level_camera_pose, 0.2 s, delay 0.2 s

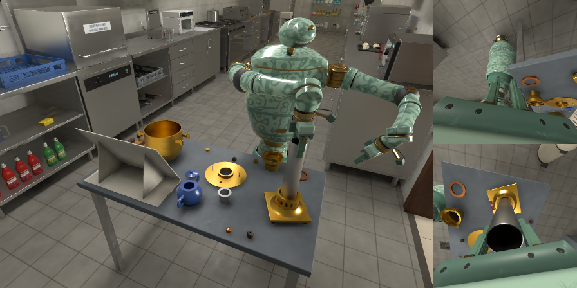R 288 487 759, 0 100 -1, -2 -1 -100, 57. L 630 642 915, -24 86 45, -88 1 -48, 21. Base. Camera 788, 0 52 85, 100 0 0
R572622440500600499498499400057 L657660479476586545412501452021 B500500500

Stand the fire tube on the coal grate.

R572626440500600500499500400047
